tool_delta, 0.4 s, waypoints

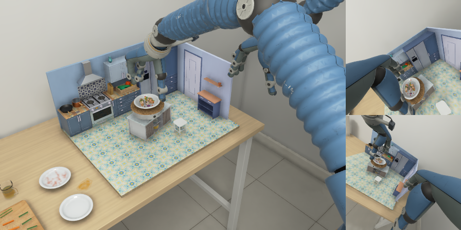R 291 594 1047, 0 100 0, -64 1 77, 154, tips 26 -17 196, 37 167 199, 7 168 200, -22 168 194. L -96 630 1066, -2 100 3, 64 3 -77, 135, tips 26 6 198, 42 -155 200, 11 -155 200, -19 -65 106. Camera 859, 0 58 81, 100 1 0

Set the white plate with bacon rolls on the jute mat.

R500500500500500500500 L477591459498500500500t500500500i500500500m500500500r500500500
